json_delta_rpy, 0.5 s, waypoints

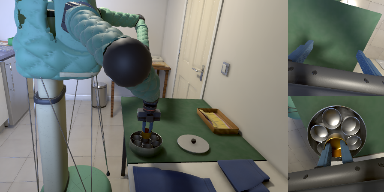R 418 -335 94, 0 0 -100, 100 0 0, 22. L 440 174 213, 0 0 -100, 0 100 0, 108. Base. Camera 226 -1238 646, 16 92 -36, 99 -14 9

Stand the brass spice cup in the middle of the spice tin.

{"right": {"position": {"x": 0.7, "y": -2.2, "z": -8.6}, "rotation": {"roll": 0.1, "pitch": -0.5, "yaw": 0.1}, "grip": 0.27}, "left": {"position": {"x": -0.3, "y": -0.4, "z": 0.2}, "rotation": {"roll": 0.2, "pitch": 0.1, "yaw": 0.2}}, "base": {"forward": 0.2, "left": -0.2, "turn_left": 0.0}}
